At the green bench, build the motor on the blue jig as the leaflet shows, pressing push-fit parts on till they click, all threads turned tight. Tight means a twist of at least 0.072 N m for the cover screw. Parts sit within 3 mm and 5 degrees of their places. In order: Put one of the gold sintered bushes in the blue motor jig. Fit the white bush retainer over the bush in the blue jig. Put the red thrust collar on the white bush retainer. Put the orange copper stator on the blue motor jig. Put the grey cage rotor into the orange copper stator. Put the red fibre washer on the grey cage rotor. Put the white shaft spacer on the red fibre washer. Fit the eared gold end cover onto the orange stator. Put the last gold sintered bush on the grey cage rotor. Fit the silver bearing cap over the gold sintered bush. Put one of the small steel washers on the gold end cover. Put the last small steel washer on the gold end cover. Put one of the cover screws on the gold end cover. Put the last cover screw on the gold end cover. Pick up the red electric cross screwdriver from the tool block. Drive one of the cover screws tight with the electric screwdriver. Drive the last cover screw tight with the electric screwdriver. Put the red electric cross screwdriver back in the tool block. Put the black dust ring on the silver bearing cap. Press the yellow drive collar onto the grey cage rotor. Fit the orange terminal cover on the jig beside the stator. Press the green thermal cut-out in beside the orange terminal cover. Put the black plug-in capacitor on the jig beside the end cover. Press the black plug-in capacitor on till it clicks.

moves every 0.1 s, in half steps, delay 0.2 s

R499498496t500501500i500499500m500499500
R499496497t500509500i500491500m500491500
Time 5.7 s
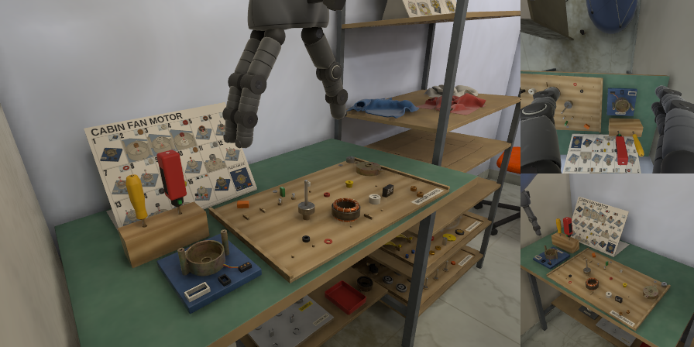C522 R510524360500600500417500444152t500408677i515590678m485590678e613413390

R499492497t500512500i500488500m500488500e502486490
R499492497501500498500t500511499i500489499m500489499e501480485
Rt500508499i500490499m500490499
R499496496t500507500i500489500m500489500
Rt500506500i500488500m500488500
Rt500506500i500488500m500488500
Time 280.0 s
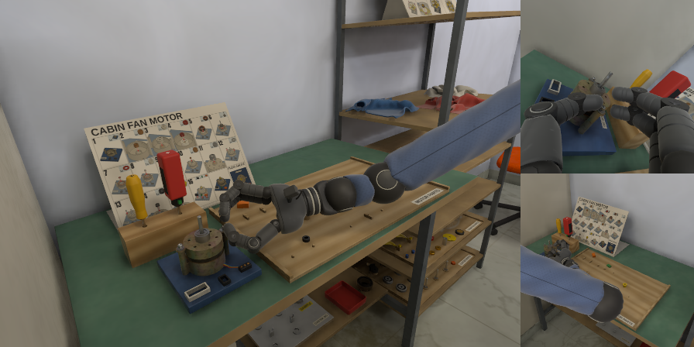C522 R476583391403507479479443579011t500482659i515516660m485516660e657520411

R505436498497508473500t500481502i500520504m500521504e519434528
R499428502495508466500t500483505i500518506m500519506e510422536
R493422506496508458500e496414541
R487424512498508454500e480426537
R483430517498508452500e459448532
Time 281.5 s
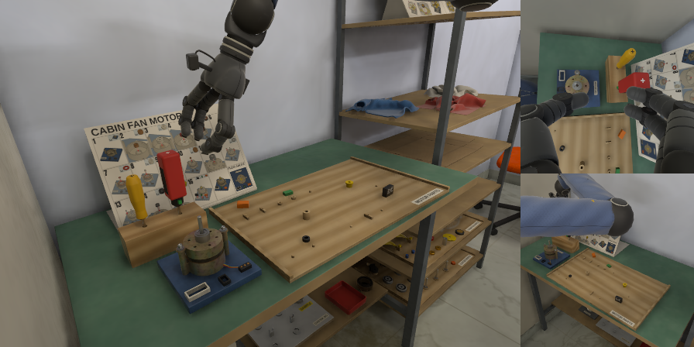C522 R463544406459591493450484585056t500460664i515538666m485539666e599468432

R444502526508496460500
R448502526507496469500
R453504523507496475500
R463502519507498481500
R471502511505498487500e420402452
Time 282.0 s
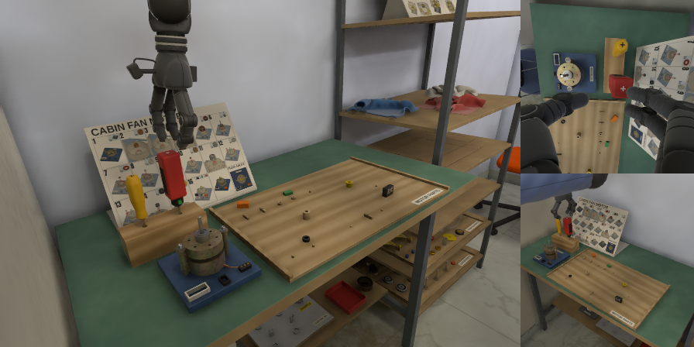C522 R450545415492600497443498582056t500460664i515538666m485539666e561449422

R483500505e447402464
Re475448480
hold
hold
hold
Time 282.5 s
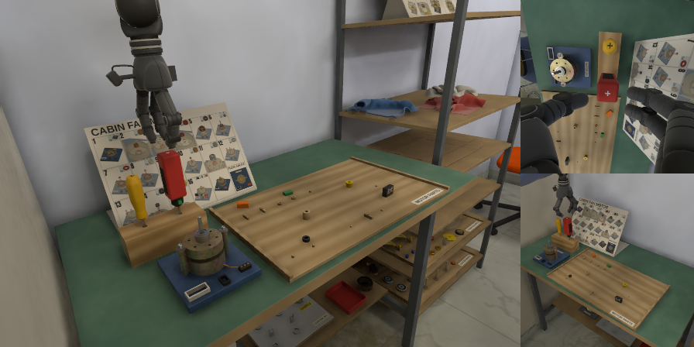C522 R445545417500600500442500582056t500460664i515538666m485539666e551435415

hold
R498500495
hold
hold
hold
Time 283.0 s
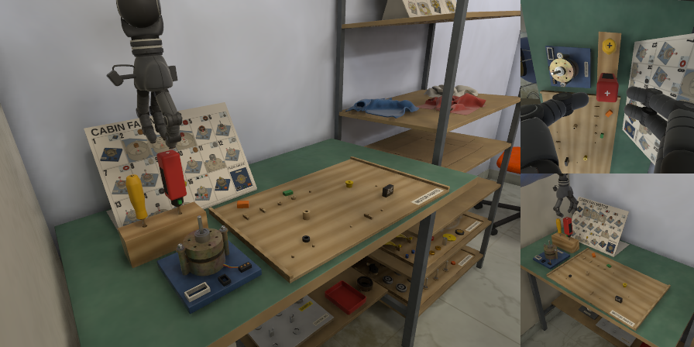C522 R445546418500600500442500582056t500460664i515538666m485539666e551435415

R501512498e486498493
R502526501503500499500e486498493
R501532498e484506492
R499536496500500500500
R501546496
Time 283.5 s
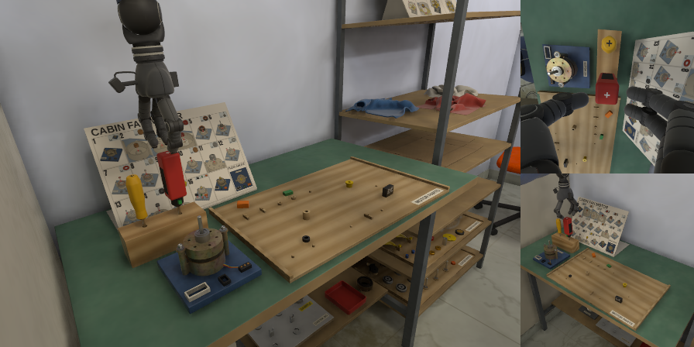C522 R445551418500600501442500582056t500460664i515538666m485539666e549434414

R501556498
R501562498
R499566496e487544495
R499558496
R499548496
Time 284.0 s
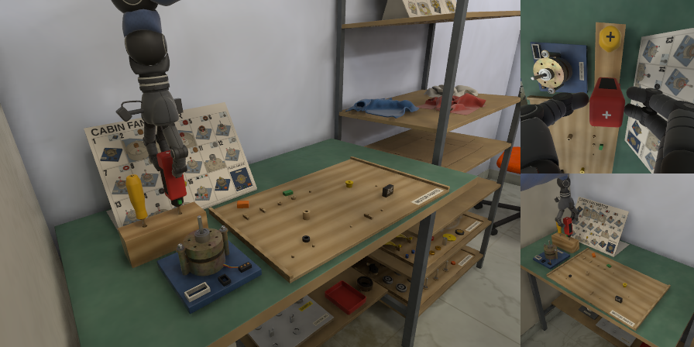C522 R445565418501600500442500582056t500460664i515538666m485539666e548442414

R501532496
R501522498
R501510498
R499502496
hold
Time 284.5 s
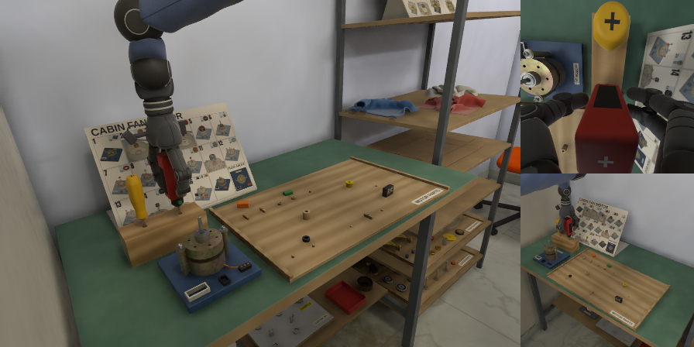C522 R445576418500600500442500582056t500460664i515538666m485539666e547450414

hold
hold
hold
R501496498
R501494498
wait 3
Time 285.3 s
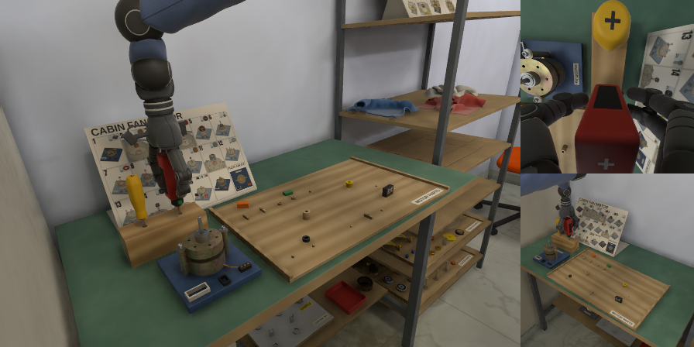C522 R445575418500600500442500582056t500460664i515538666m485539666e547449414

Rt500505494i500495494m500495494
hold
Ri500495496m500495496
Ri500496499m500496499
Rt500501500i500495499m500495499
Ri500495500m500494500
Rt500502501i500495500m500495500
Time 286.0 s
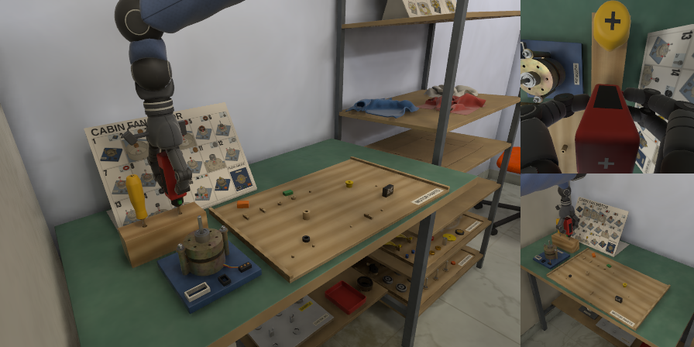C522 R445575418500600500442500582044t500465658i515532660m485532660e547450414

Rt500503500i500495500m500495500
Rt500498501i500499500m500499500
Rt500507498i500494497m500493497
Rt500516494i500487494m500487494
Rt500523489i500482491m500482491
hold
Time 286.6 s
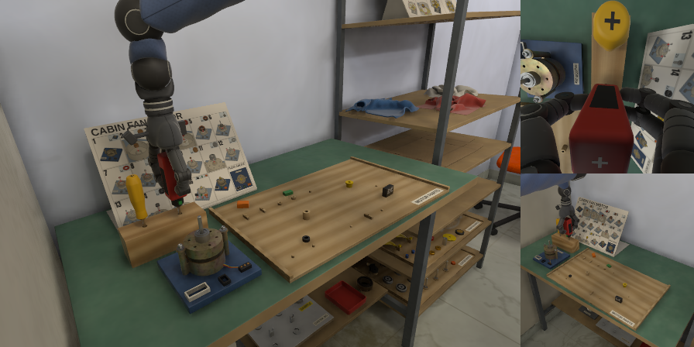C522 R445575418500600500442500582038t500466659i515526660m485526660e547449414

Rt500523488i500480491m500479491
Rt500523489
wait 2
R501482496
R501466496
R499448497e500474500
R499436496e497464497
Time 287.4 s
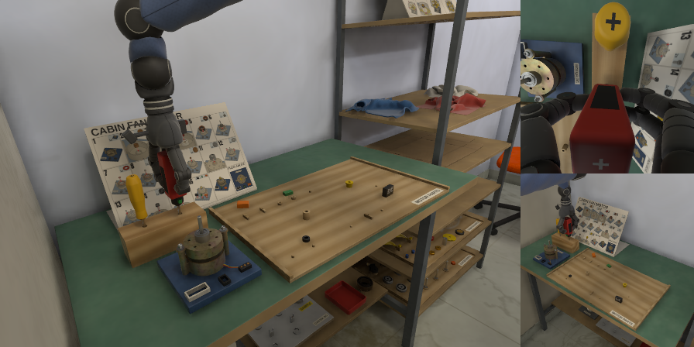C522 R445572418500600500442500582035t500468658i515526660m485526660e548448414

R499428497e499462497
R501430498e501466498
R501442496e501476498
R499452497e497482497
R499474497e493492495
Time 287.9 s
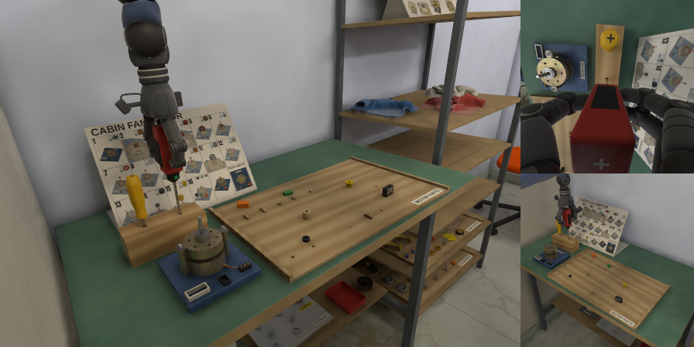C522 R446556418500600500442500582035t500468658i515526660m485526660e550438415

Re491500495
hold
hold
R503480492
R511468487
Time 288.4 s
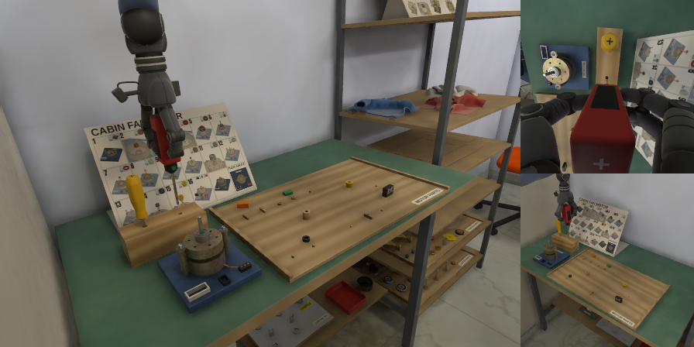C522 R445553418500600500442500582035t500468658i515526660m485526660e550436415

R530470471
R549480452e536482517
R566486437e548462520
R576490426500500500500e554464522
R581492423500500500500e554478522
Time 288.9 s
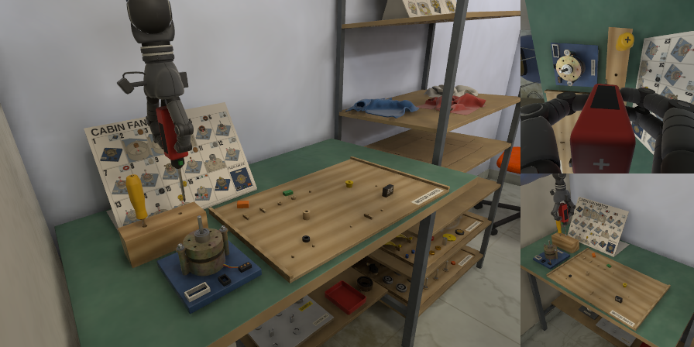C522 R455548410500600501442499582035t500468658i515526660m485526660e559429419

R578494426500500500500e550492520
R563502438
R548510451498500499500e533544521
R527518472e520554516
R511522487e507542509
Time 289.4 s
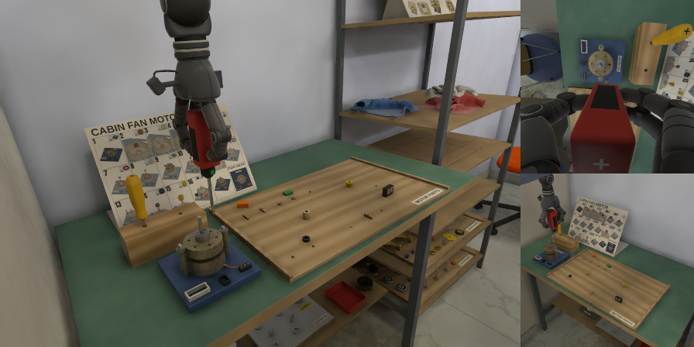C522 R473549393498600502442497582035t500468658i515526660m485525660e571429424

R499512496e497518501
R498502495
hold
hold
R504498499
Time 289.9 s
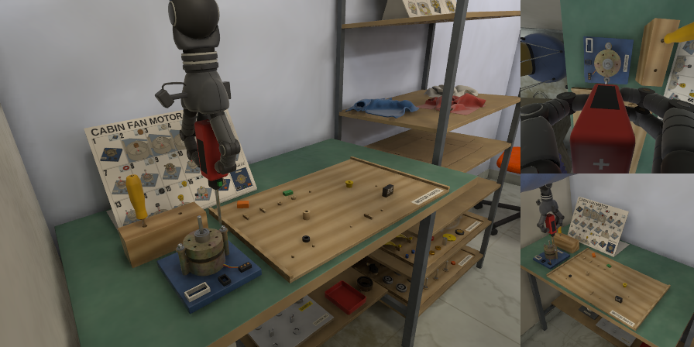C522 R474553391499600501442498582035t500468658i515526660m485525660e572434425

R506502502
R504504501
R501504498502500501500
R499502496
R499500496
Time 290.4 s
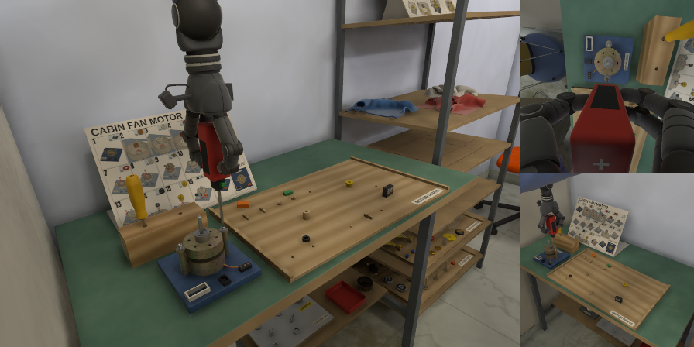C522 R475554392499600501442498582035t500468658i515526660m485525660e573434426

R499500496
R501500496
R501502498
R499506497
R499508497
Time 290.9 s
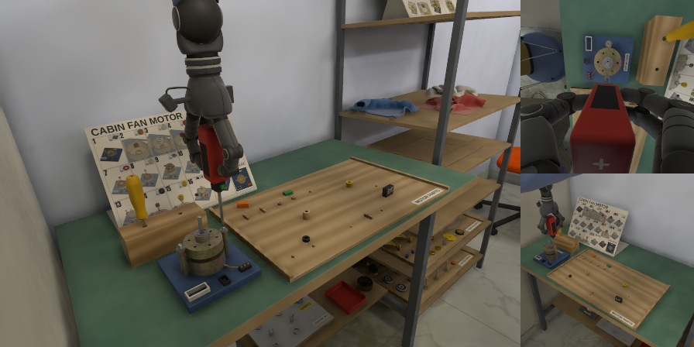C522 R475555392498600502442498582035t500468658i515526660m485526660e573435426

R499510497
R501512498
R501514496
R501516496i500481492
hold
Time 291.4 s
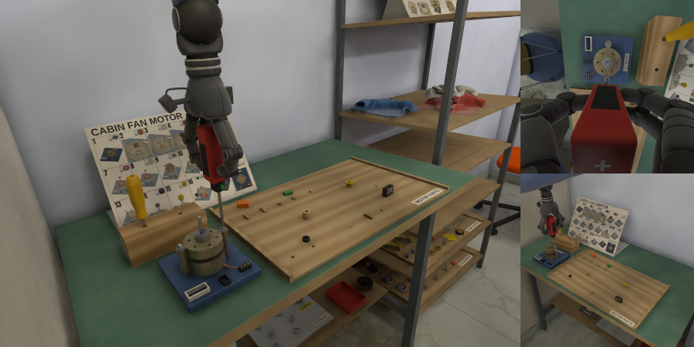C522 R475555392498600502442498581035t500468658i515526659m485525659e573436426

hold
R501516498
hold
hold
R503516497
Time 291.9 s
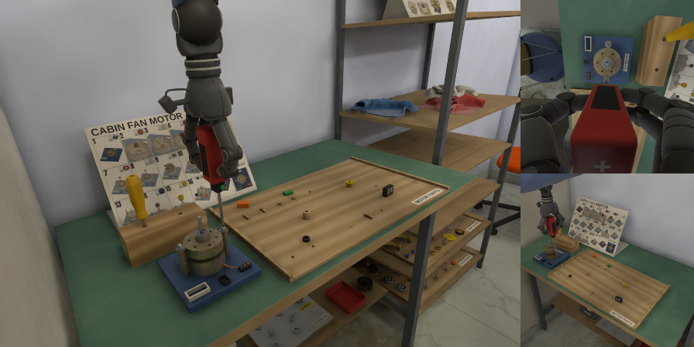C522 R475555392498600502442498581035t500468657i515525659m485525659e572436425

hold
R503516497
hold
R501516496
R501516496
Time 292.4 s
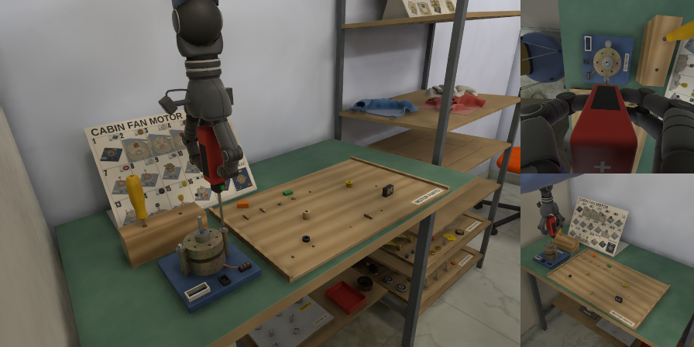C522 R475556392498600502442498581035t500468657i515525659m485525659e572436426

hold
R503518497
hold
hold
hold
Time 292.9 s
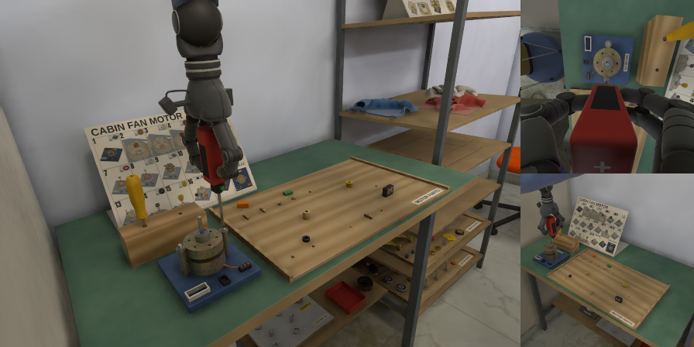C522 R475556392498600502442498581035t500468657i515525659m485525659e572436426

hold
hold
hold
hold
hold
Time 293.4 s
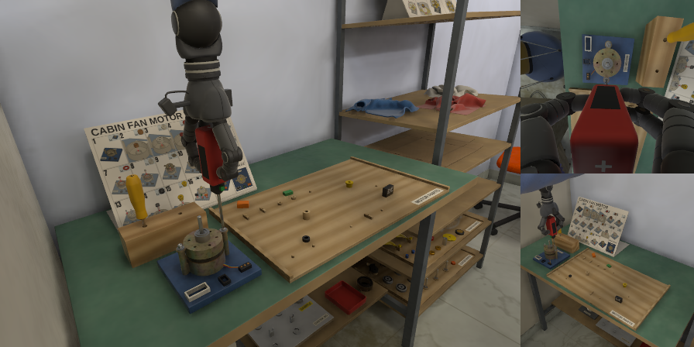C522 R475556392499600502441498581035t500468657i515525659m485526659e572436425

R503506497500502500500
R503496497500498500500
R503486497500496500500
R501478496500496500500i500480491
R499478496
hold
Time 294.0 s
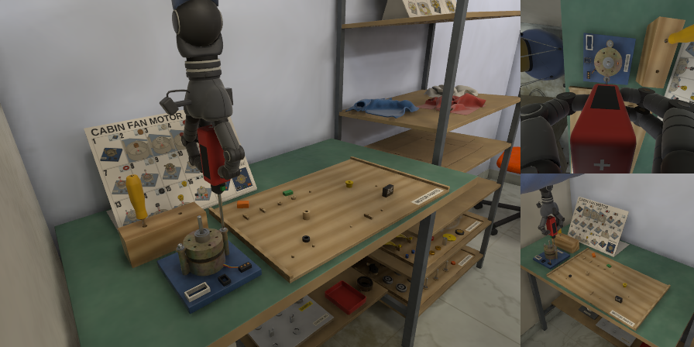C522 R475556392499600502439498579035t500468658i515526660m485526660e573436426

R499496496500500500500
hold
R499494497
R499482497e499482497
R498464495500498500500e496454492
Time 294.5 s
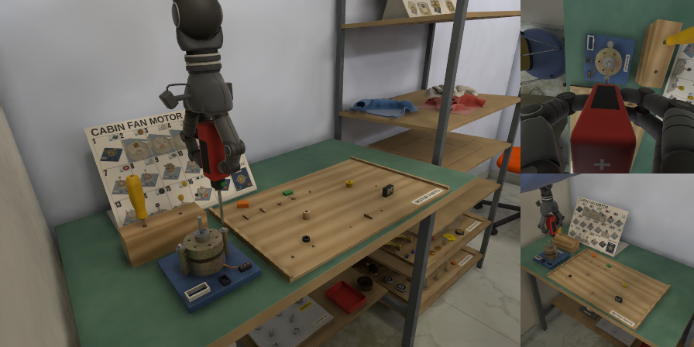C522 R475553392498600501438498578035t500468658i515526660m485525660e573434426

R493444491e494434487
R485436484e488442485
R459442466e463464478
R436464449e436488470
R425498443e422524469
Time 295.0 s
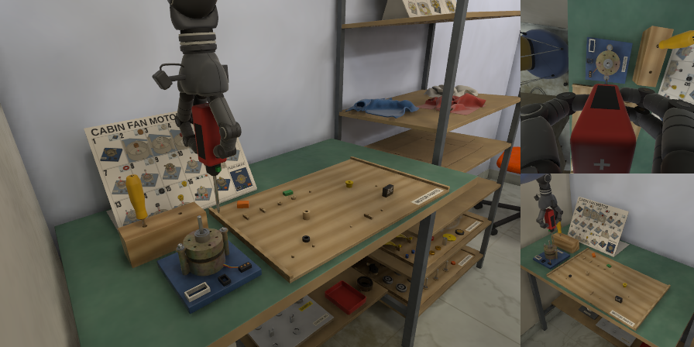C522 R473542390498600502437498578035t500468658i515525660m485525660e569421422

R428526446e428556476
R452546461
R476552478
R493540491
R500528494
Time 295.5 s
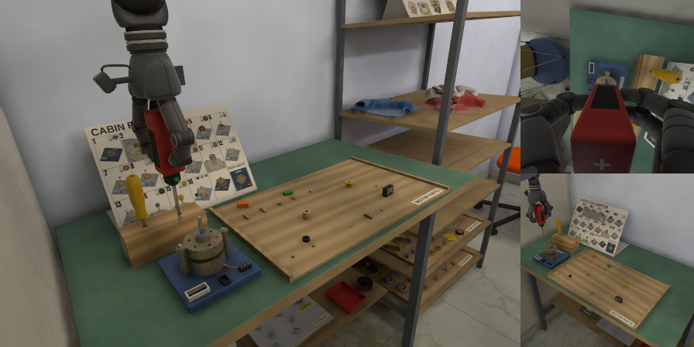C522 R456547378499600501437499578035t500468658i515525660m485525660e553431416

R501512496
hold
hold
hold
R498502499
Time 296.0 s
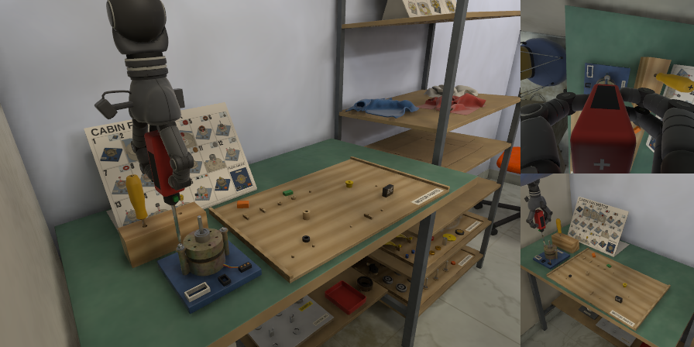C522 R456553377498600501437498578035t500468658i515525660m485525660e552434416

R498506499
R498506499
R499502497
R499500496
R499500496
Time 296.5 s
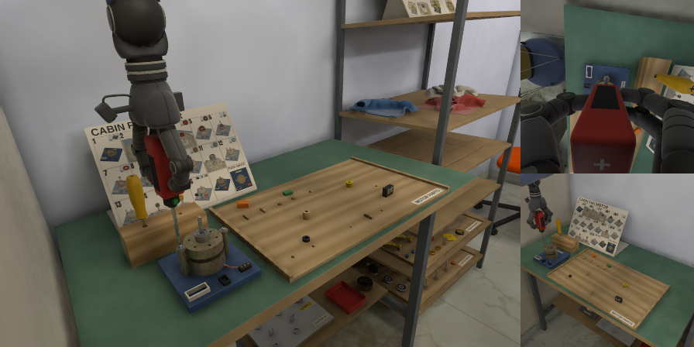C522 R456554378498600501437498578035t500468658i515525660m485525660e552435416

R499502496
R499504497
R499506497
R501510498
R501512498
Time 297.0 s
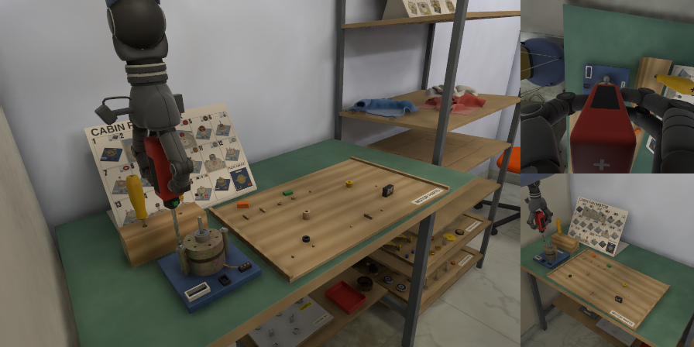C522 R456555378498600501437498578035t500468658i515525659m485525660e552436416

R501514498
hold
R501514496
hold
R501514498
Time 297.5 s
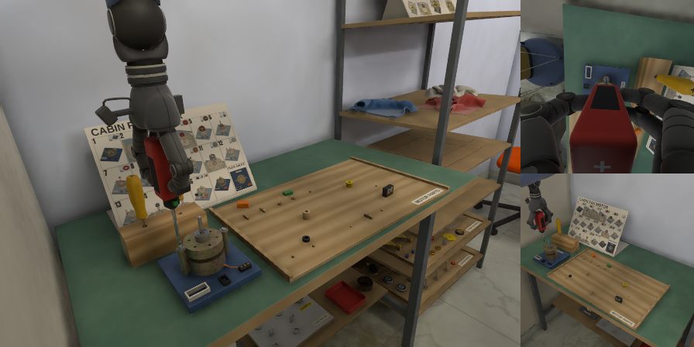C522 R456555378498600501437498578035t500468657i515525659m485525659e552436416

R501514498
hold
R501516496
hold
hold
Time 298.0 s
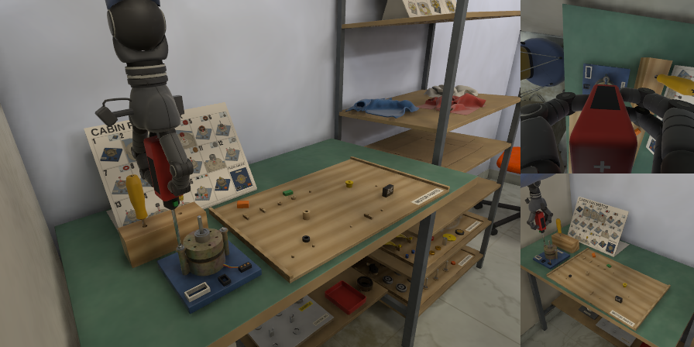C522 R455556378498600501437498578035t500468657i515525659m485525659e552436416

Re496508499
R501516498
hold
R501516496
hold
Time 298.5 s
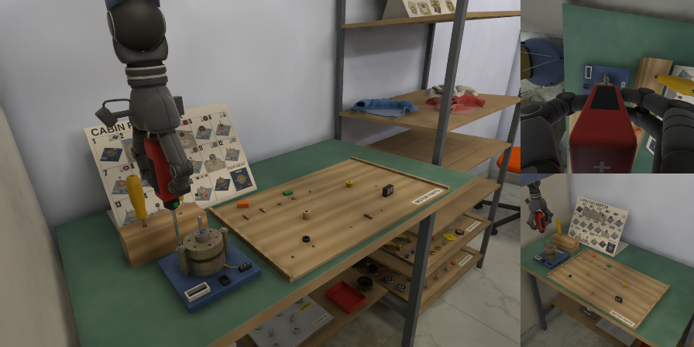C522 R455556378498600501437498578035t500468657i515525659m485525659e551436416

hold
R501516498
hold
R501516496
hold
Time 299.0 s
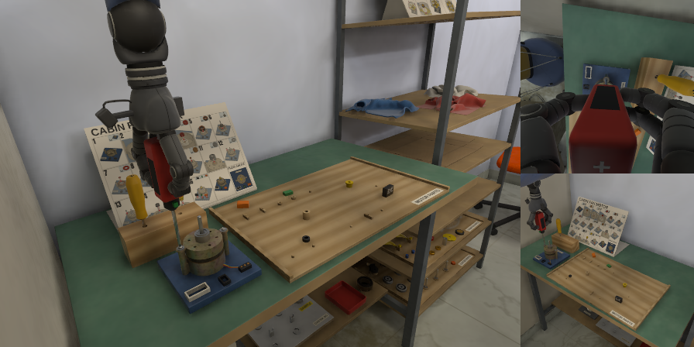C522 R455556378498600501437498578035t500468657i515525659m485525659e551436416

hold
hold
hold
hold
hold
hold
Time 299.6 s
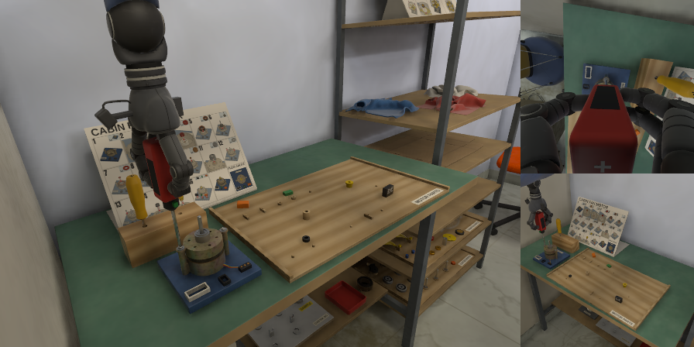C522 R455556378498600501436498577035t500468657i515525659m485526659e551436416

R503506499500500500500
R503498499500498500500
R501488496500496500500
R501480496500494500500
R499480496
hold
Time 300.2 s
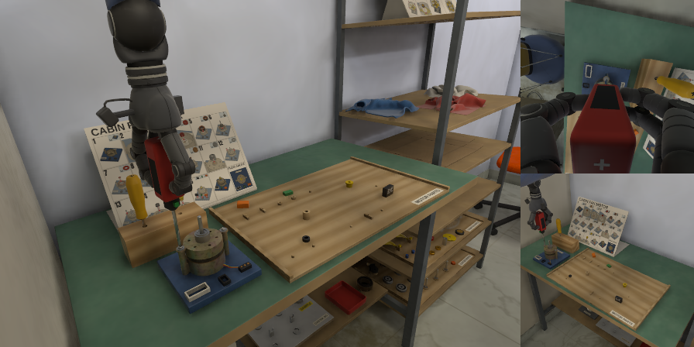C522 R456555378498600501433498574035t500468658i515525660m485525660e552435416

hold
hold
hold
hold
hold
hold
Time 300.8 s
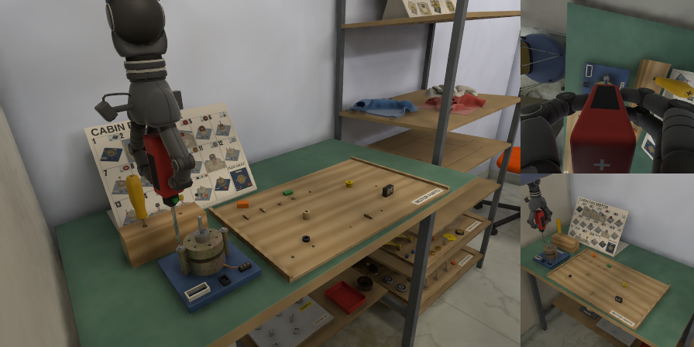C522 R456554378498600501433498574035t500468658i515525659m485525660e552434416

hold
R497482501
R497466509500502500500e504480499
R491466535500504500500e506478500
R484476562500504500500e508490503
R477492587500508500500e507504505
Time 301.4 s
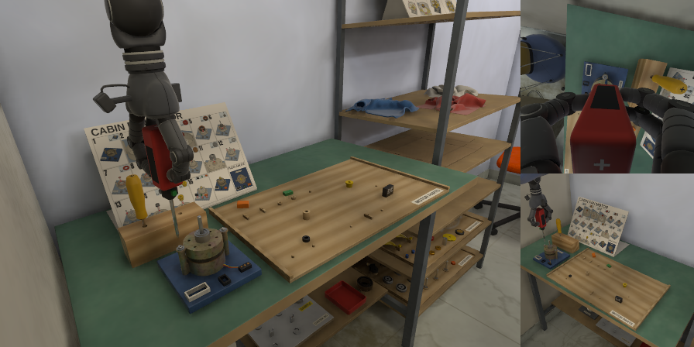C522 R455549382498600501434498575035t500468658i515525659m485525660e553431416

R472506599502510501500e501512503
R470512604502510501500e497518501
R473510597502508501500e491516497
R479510582502508501500e491516497
R483512564e489518496
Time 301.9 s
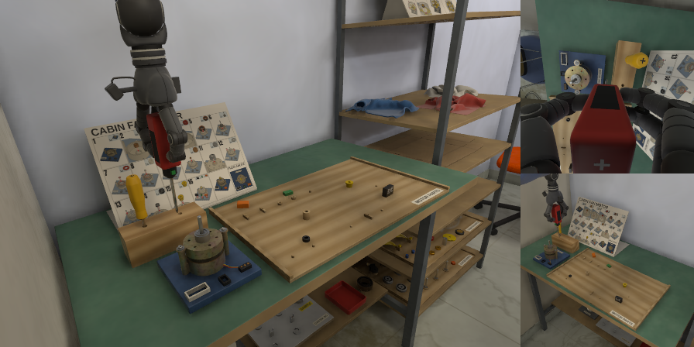C522 R448551408499600501440499580035t500468658i515525660m485525660e553433416

R489518536504502501500e491520497
R495522513504502501500e492520497
R499512502e494514498
Re496508499
R499496496
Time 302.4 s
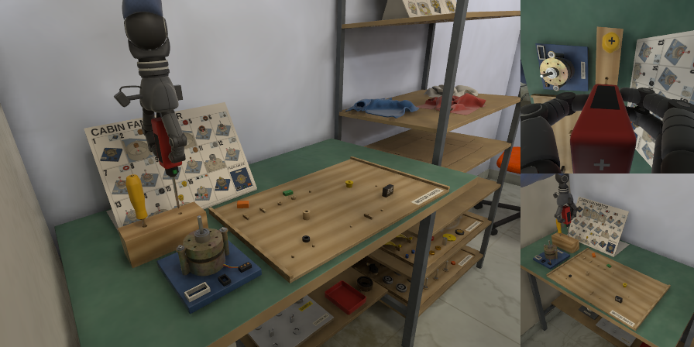C522 R446556418498600502442497582035t500468658i515525660m485525660e551436416

hold
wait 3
R499494496
hold
hold
hold
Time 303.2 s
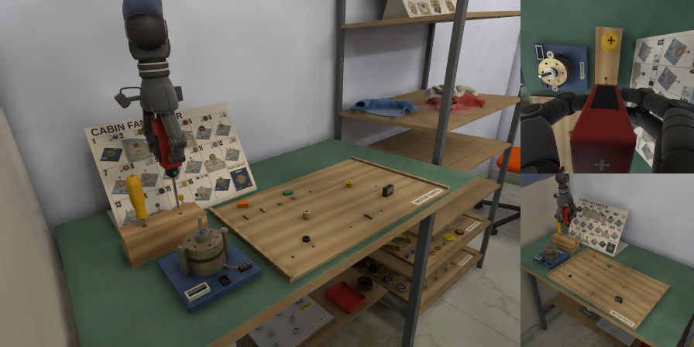C522 R446556418498600502442497582035t500468658i515525660m485525660e552437416

R501506498
R503514499497500501500
R501518498
R501514498500500500500e492514497
R499516496e488508493
R499516496
